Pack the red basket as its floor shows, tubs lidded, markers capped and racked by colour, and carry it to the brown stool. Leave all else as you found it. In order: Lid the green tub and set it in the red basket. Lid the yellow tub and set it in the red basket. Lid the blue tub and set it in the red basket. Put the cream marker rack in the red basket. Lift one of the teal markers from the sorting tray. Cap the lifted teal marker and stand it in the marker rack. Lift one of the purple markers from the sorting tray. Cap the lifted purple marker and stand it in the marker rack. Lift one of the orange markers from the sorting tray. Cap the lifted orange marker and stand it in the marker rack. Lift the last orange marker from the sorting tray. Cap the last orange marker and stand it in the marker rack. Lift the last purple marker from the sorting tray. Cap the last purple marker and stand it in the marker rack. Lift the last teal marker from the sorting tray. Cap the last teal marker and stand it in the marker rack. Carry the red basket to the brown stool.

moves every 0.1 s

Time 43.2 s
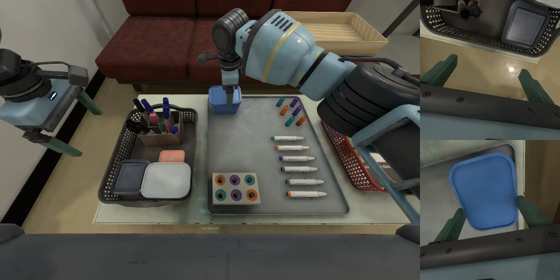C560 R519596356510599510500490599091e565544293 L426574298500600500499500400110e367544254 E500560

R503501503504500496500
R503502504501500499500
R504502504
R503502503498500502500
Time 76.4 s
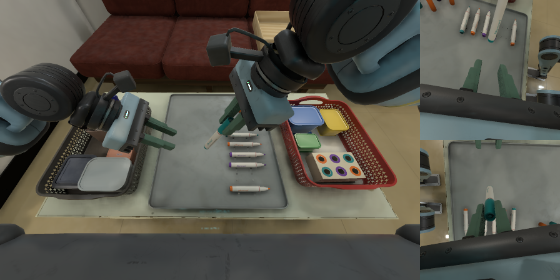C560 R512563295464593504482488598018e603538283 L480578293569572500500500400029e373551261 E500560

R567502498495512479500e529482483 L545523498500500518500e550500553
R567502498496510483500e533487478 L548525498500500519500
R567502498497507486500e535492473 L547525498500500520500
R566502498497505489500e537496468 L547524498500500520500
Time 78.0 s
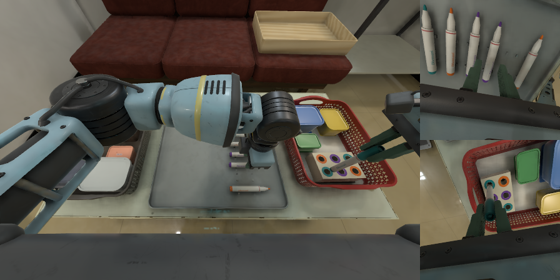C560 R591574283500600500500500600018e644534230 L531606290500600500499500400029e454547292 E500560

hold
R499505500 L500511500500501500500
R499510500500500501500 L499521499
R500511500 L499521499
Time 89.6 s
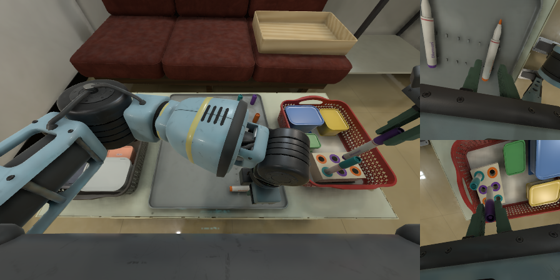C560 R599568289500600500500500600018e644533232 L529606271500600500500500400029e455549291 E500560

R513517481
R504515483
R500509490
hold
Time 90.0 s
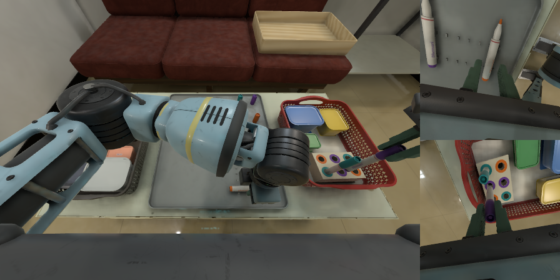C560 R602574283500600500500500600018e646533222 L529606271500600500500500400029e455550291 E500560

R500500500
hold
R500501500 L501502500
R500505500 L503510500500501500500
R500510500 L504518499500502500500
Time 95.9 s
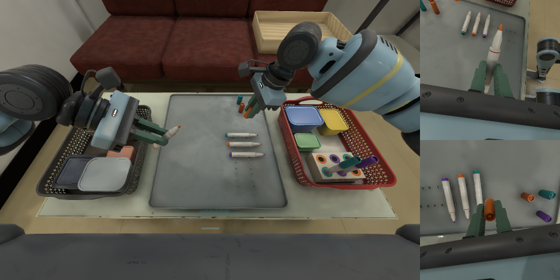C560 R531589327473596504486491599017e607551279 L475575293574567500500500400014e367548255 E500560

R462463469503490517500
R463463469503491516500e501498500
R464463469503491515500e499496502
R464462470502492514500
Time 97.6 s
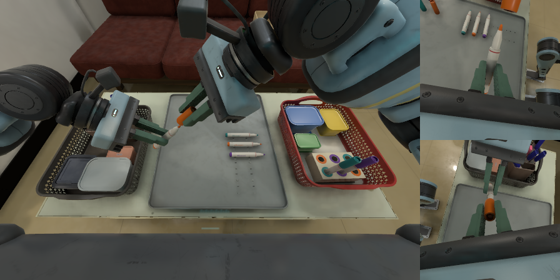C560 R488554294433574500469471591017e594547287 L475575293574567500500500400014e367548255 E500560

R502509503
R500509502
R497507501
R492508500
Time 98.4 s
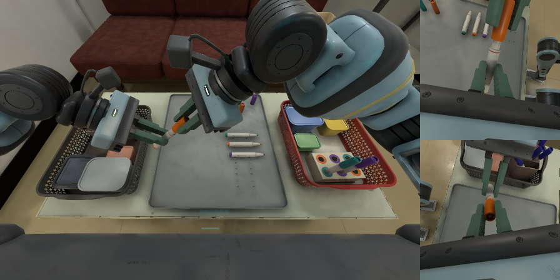C560 R483562295433574500468472591017e590552287 L475575293574567500500500400014e367548255 E500560

R491510500 L504496500
R493507500 L505495500
R493508499 L508493499
L508492499
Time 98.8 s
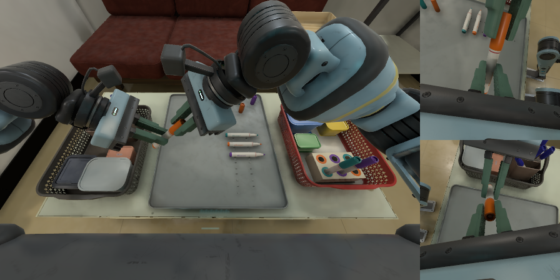C560 R482564295433575500469471591017e589553287 L475575293573569500501500400015e368548255 E500560

L508493499
R497504499 L504496499
R499501499 L501500499
R500501500 L500501499
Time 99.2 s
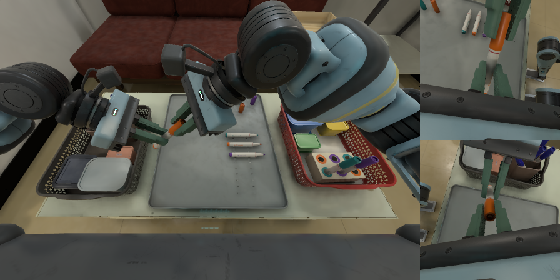C560 R482564295433575500469472591017e589553287 L475575293573568500500500400014e368548255 E500560

hold
hold
L500500500500501499515
hold
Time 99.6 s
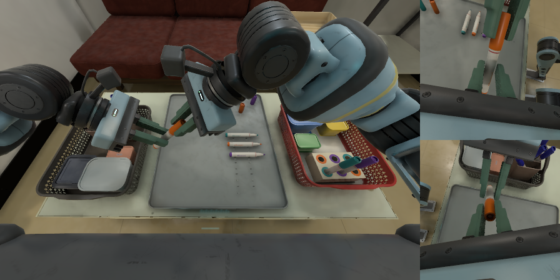C560 R482564295433575500468472591017e589553287 L475575293574567500500500400020e368548255 E500560

hold
hold
R503499499
R516497500499501499500
R533496500499502497500 L502501500500500501500
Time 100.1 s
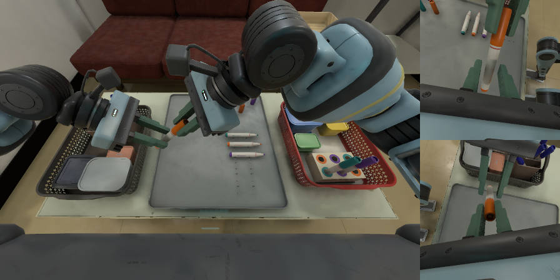C560 R485563295434575500469472591017e592553286 L475575293574567500500500400029e368548255 E500560

R550498500498505491500e536486488 L513506503500500505500
R562502500497509484500e538478486 L525513507500500510500
R567503501496510482500e537478483 L537519511500500514500e540500548
R568502500496509482500 L545523514500500518500e554497555
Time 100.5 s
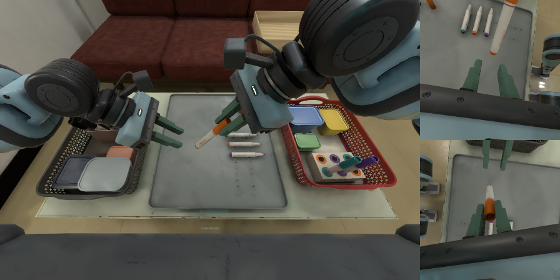C560 R510563295449586504475481595017e608545280 L485580296565576500499500400029e378549268 E500560

R568502500496509483500 L549525515500500519500e565495554
R568502500496509484500 L548524514500500519500
R567501499497508485500 L547524514500500520500
R567501499497507486500 L548524515501500520500
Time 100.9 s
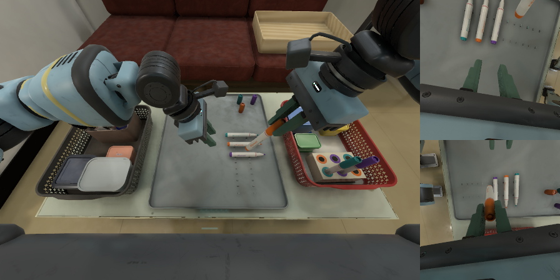C560 R540564294471596504485491598017e623539268 L506591302540592499499500400029e408547288 E500560

R567501499497507488500 L547523514501500518500
R566501499497507489500e529491463 L545521513500500516500e575493511
R566500499498506490500 L539519512500500514500e568493504
R566500499498505491500 L532518510501501512500
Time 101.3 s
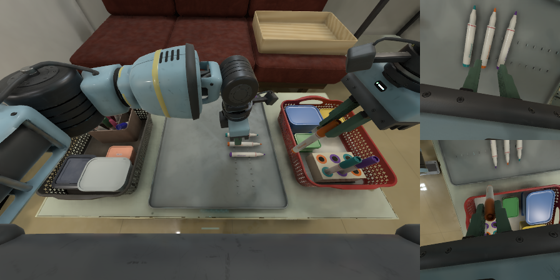C560 R565565294486599502493497600017e636536252 L524599307517598500499500400029e441544294 E500560

R565500499498504492500 L523517507501500511500
R564500499499503493500 L514514505500500511500
R563501498499503494500 L506508502500500507500
R559503496499502496500
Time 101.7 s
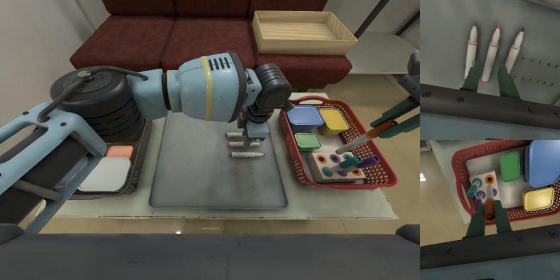C560 R598565293498600500499500600017e643535235 L533606310500600500498500400029e458544291 E500560

R546510489499501498500
R532517482
R516519480
R505516483
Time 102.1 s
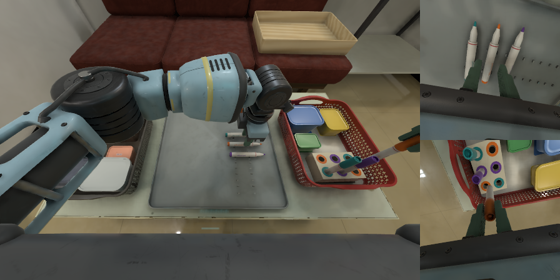C560 R613571286500600500500500600017e646532219 L533606310500600500499500400029e458544291 E500560

R501509490
hold
hold
hold
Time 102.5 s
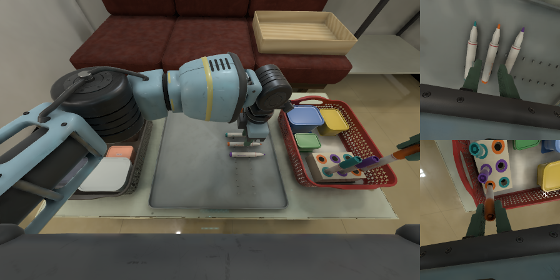C560 R613573284500600500500500600017e647532216 L533606310500600500499500400029e458544291 E500560

R500504499 L499509500
R501509499 L498518500
R501511499 L498520499
R501512499 L499516500
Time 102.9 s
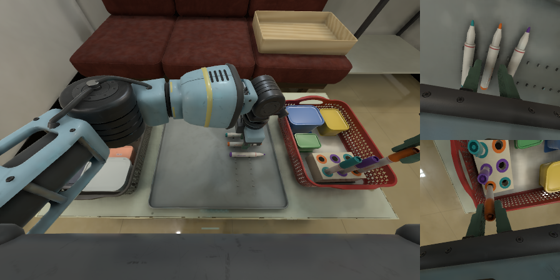C560 R613577283500600500500500600017e647532215 L532613310500600500499500400029e457548291 E500560

R500516500 L500510500
R500520500 L500505500500501500500
R500519500
R500515500 L500500500
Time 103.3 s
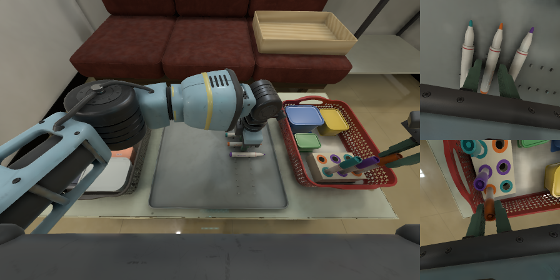C560 R613585283500600500500500600017e647532214 L532615310500600500498500400029e458549290 E500560

R500508500
R500502500
hold
hold
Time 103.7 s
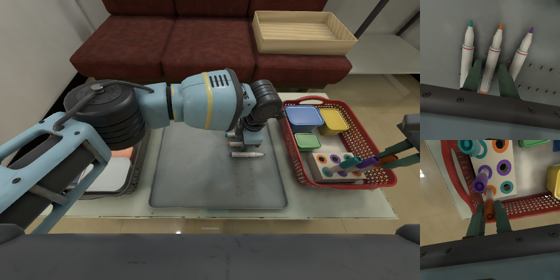C560 R613586283500600500500500600017e647532214 L532615310500600500498500400029e458549290 E500560

hold
hold
L500501500
R500500500500500500510 L500502500500500500470
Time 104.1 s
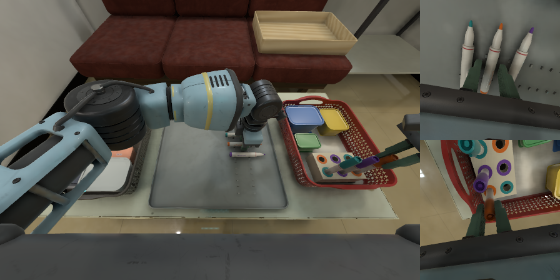C560 R613586283500600500500500600017e647532214 L532615310500600500498500400029e458549290 E500560

R500500500500500500508
hold
hold
R500498500 L499498499
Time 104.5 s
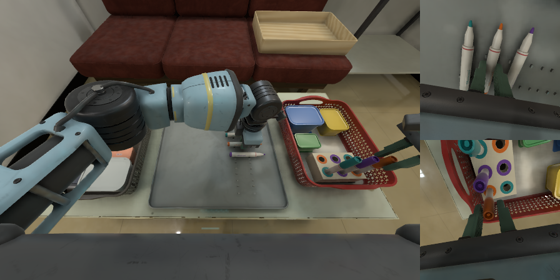C560 R613586283500600500500500600025e647532214 L532615310500600500498500400014e458550290 E500560

R500486500 L495486498500500497500
R498472502 L488473496500500494500e472486508
R490465509 L475469493500499490500e451487509
R482466516500500499510 L465470489499499486500e433494505
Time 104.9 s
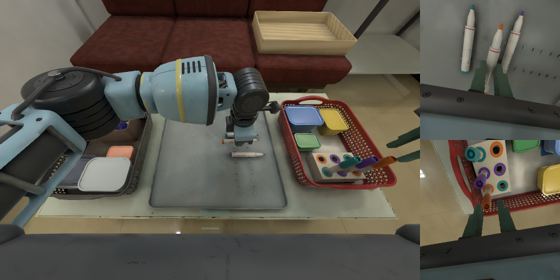C560 R611574286500600500500500600025e646532217 L524605307512599501499501400014e445545293 E500560

R472481525 L458472488499500482500e421500498
R463500532e489510551 L454472486499500480500e415504488
R459513536 L451472485499500479500e416506478
R458517537 L450471484499500479500e416507467
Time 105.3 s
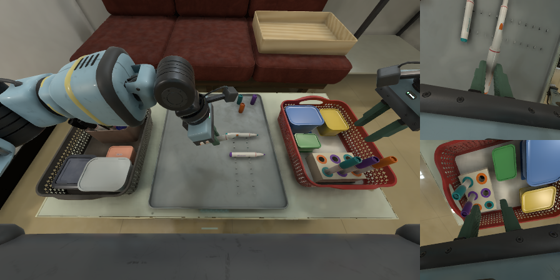C560 R597574298500600500500500600035e642537239 L506593302537593500499501400014e410546289 E500560

R458520536 L451472484499500479500e421506458
R458519537501500500500 L452472486500500479500
R458518536 L456474487500500481500
R458518536 L461477489500500484500
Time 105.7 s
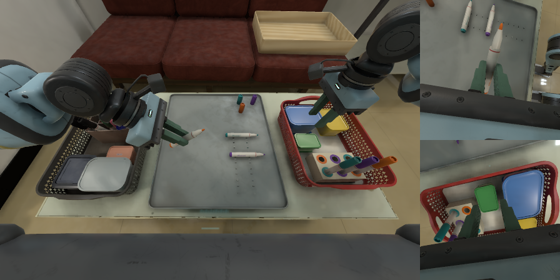C560 R576583316500600499500501600035e630543260 L483580295566575500500501400014e379548269 E500560

R459519537 L469482491500500488500
R458519537e462507536 L477486493500500491500
R458518536 L487492496499500494500
R459517537
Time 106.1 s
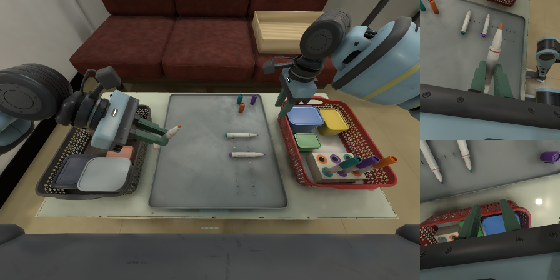C560 R557591333500600499500501600035e613547276 L475575293574567500500500400014e367547255 E500560

R460518536 L499500501
R461518535 L500500501
R465515531
R469513527
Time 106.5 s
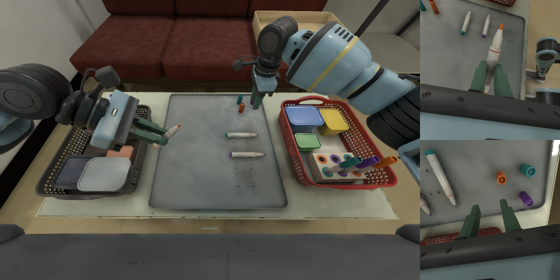C560 R543598346500600499500501600035e592549287 L475575293574567500500500400014e367547255 E500560

R476510522
R483508517
R490504511
hold
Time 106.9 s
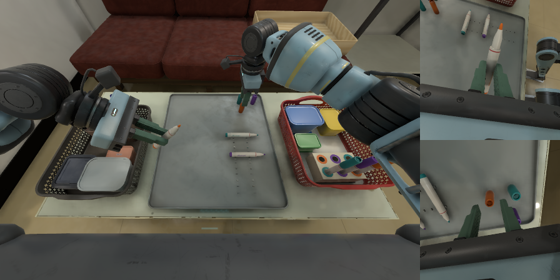C560 R534601353500600499500501600035e579549291 L475575293574567500500500400014e367547255 E500560

hold
hold
R500512500
R500524499
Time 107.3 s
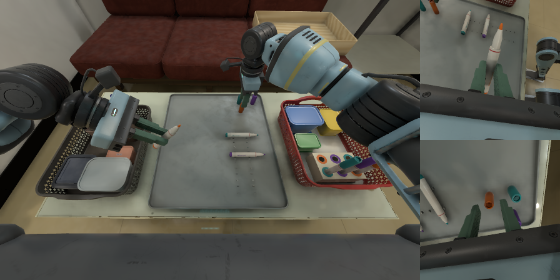C560 R534605353500600500500500600035e579550291 L475575293574567500500500400014e367547255 E500560

R500525499e499509498
R500519500e499505498
R500511500
R500506500500500500464
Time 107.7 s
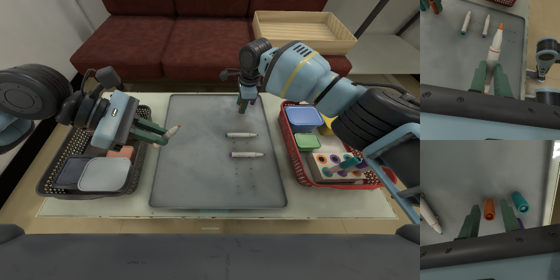C560 R534612353500600500500500600034e578553290 L475575293574567500500500400014e367547255 E500560

hold
hold
hold
R500498499
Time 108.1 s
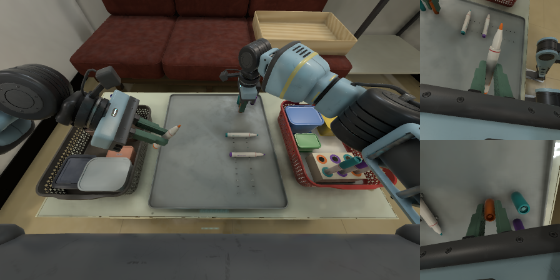C560 R534612353500600500500500600017e578554290 L475575293574567500500500400014e367547255 E500560

R498487496501499502500
R494474492501498505500
R486465482502494510500
R477461471503491515500
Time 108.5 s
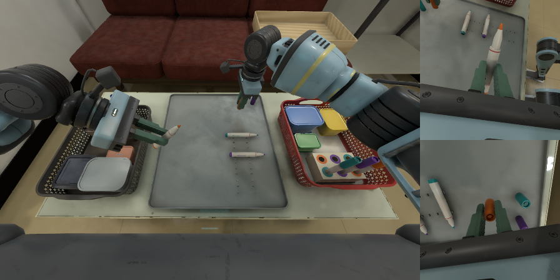C560 R530600347489599503494496600017e585552289 L475575293574567500500500400014e367547255 E500560

R474461464503490518500
R472463461503490518500e527501490
R471464461503490518500
R471463461502490517500
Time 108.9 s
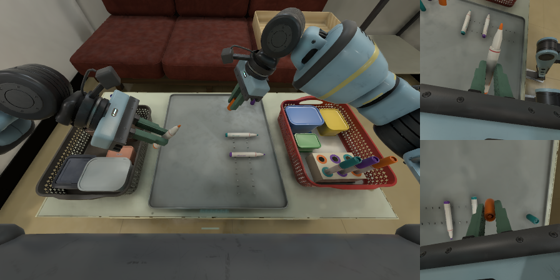C560 R519585333466594505483488598017e597553284 L475575293574567500500500400014e367547255 E500560

R472463460502490516500
R472463460502491515500
R473464460502492514500
R473464461502493513500
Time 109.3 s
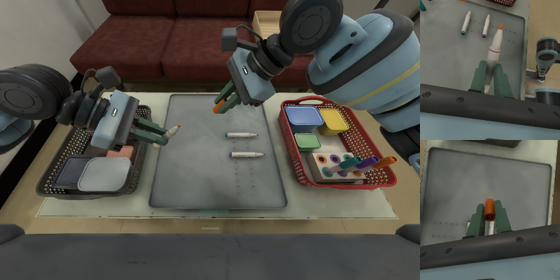C560 R505567313444583503472478594017e600554282 L475575293574567500500500400014e367547255 E500560

R474465462502494511500e497495503
R475467463501495509500
R477473468501496506500
R478481474501497504500
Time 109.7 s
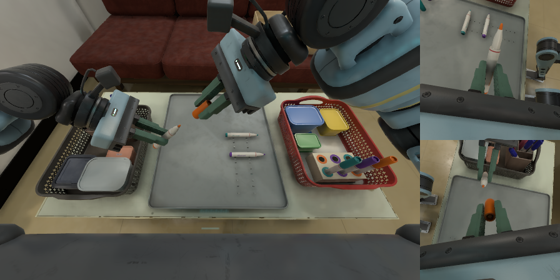C560 R494554298434576501469472591017e597551285 L475575293574567500500500400014e367547255 E500560

R480494483
R484504491
R491505497500500501500
R497502499
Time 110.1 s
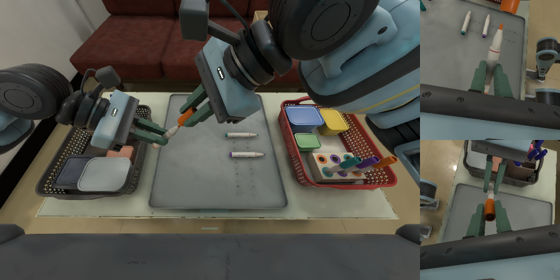C560 R489554294433574500469472591017e592552287 L475575293574567500500500400014e367547255 E500560

hold
hold
R499505502
R497509503
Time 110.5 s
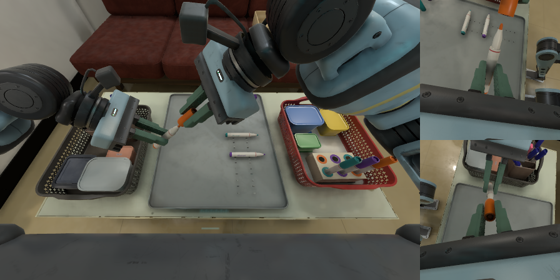C560 R488556295433574500469472591017e592552286 L475575293574567500500500400014e367547255 E500560

R493512502
R490513500
R489512500
R489511500
